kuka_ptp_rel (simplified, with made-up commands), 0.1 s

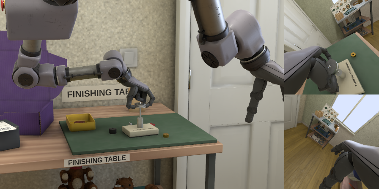R joints -45 118 120 16 -27 104, 487 -385 270, 0 0 -100, 100 0 0, 96, tips 15 -12 123, 26 105 124, 5 106 125, -16 106 122, -40 102 103. L joints -19 26 118 7 -63 31, 396 397 113, 2 0 -100, -97 -26 -2, 25, tips 16 -19 107, 23 -72 108, 5 -45 62, -12 -43 55, -28 -40 50. Torso joints 788. Base. Camera -78 -1260 524, 27 94 -20, 96 -28 0

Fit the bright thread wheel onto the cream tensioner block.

L: PTP_REL {A1 0.24, A2 -0.99, A3 -1.50, A4 -0.50, A5 1.22, A6 -0.71}
L: GRIP(9.8)
L: SET_thumb({thumb_x -1.8, thumb_y 0.9, thumb_z 0.8})
